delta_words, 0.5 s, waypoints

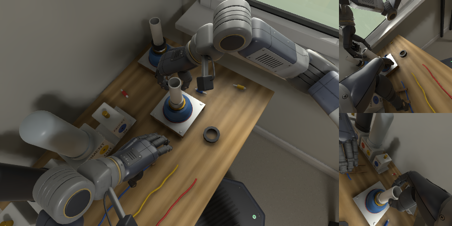R -25 456 284, -1 100 0, -97 -1 23, 31, tips 15 22 124, 24 68 126, 7 69 125, -10 43 56, -22 42 51. L -91 503 68, 4 100 -2, -69 2 -72, 96, tips 15 19 119, 21 -113 120, 4 -113 121, -12 -114 118, -28 -111 98. Base. Camera 654, -8 91 40, 100 9 0

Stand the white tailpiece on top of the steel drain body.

R right 0 open 16t500490500i500512500m500510500r500499502l500499501 L right 0t500500500i500500500m500500500l500501500 B500500500
